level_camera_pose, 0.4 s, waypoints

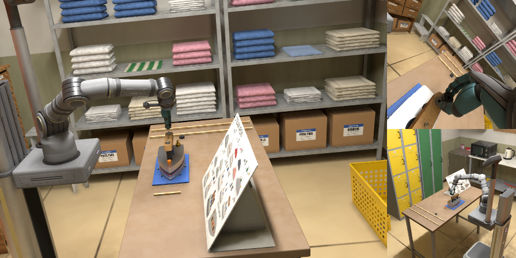R -157 551 1487, 0 100 0, -1 0 100, 20, tips 13 23 104, 20 55 105, 5 55 105. Base. Camera 728, -3 36 93, 100 9 0
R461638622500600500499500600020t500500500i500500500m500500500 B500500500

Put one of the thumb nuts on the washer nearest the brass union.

R461643622500600500499500600005t501508498i500497500m500496499
